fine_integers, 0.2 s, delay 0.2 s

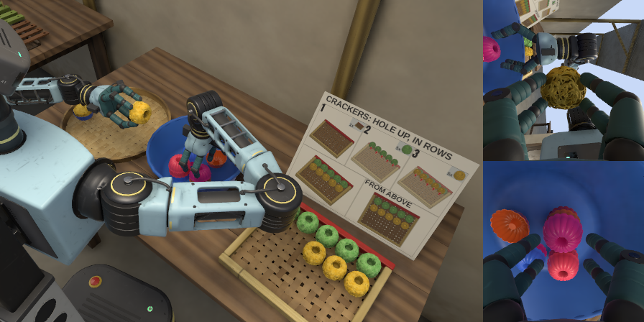R 387 -205 96, 1 11 -99, -100 6 0, 53, tips 19 -35 130, 19 35 131, -19 34 131, -19 -35 131. L 371 -31 231, -6 -99 9, 0 9 100, 39, tips 19 27 131, 19 -28 131, -19 -28 131, -19 29 131. Base. Camera -223 -549 908, 62 22 -75, 40 -91 6
38660,-20487,9566,-20920,22283,1137,5331,1894,-3477,13043,1857,3475,13111,-1857,3441,13071,-1857,-3451,13067,37051,-3053,23133,14815,-435,-459,3890,1901,2699,13054,1857,-2811,13080,-1857,-2809,13108,-1857,2870,13106,0,0,0

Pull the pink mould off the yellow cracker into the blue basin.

38241,-18642,14235,-18997,20203,4498,5510,1894,-3580,13143,1857,3474,13109,-1857,3438,13070,-1857,-3443,13065,37033,-3093,23143,14821,-433,-455,2446,1883,1942,12890,1857,-1566,12815,-1857,-1595,12844,-1857,1526,12806,-19,6,1
